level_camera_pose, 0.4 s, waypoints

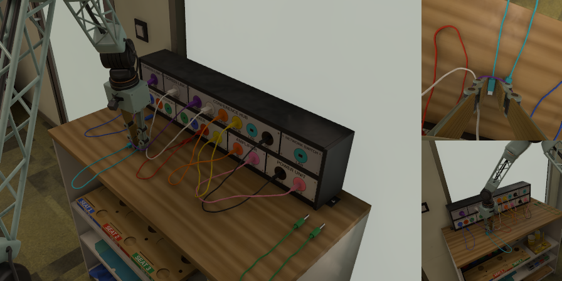R -249 790 1167, 7 99 9, -80 1 60, 24. Base. Camera 817, 0 56 83, 100 0 0
R438698542507599509420501560024 B500500500

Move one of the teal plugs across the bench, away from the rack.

R438680545507599509420500560044
